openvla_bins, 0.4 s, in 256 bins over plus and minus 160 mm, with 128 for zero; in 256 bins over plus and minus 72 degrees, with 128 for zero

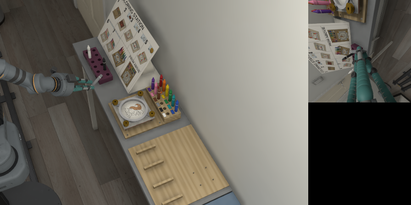R -298 -78 1726, 57 -1 82, -8 99 7, 17. Base. Camera 2295, 4 -59 -81

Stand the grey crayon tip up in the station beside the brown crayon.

135 112 81 137 125 141 22 128 128 128
